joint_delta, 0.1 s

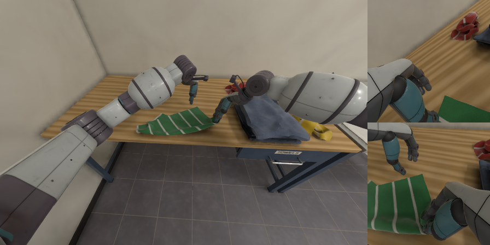R joints 113 53 -88 104 87 -60 64, 725 -124 881, -38 46 -80, 91 2 -42, 0, tips 20 48 153, 30 65 155, 6 60 154. L joints 96 23 -59 86 40 -80 44, 892 9 889, -1 -3 -100, -99 13 1, 52, tips 21 -22 153, 30 -94 154, 6 -94 154. Torso joints 373. Base. Head 5 45. Camera 236 7 1325, 70 6 -71, 9 -100 0

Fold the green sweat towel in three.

Rt505529488i499479490m501492496 L495475489474484519491501t500501500i500500500m500500500 B500500500
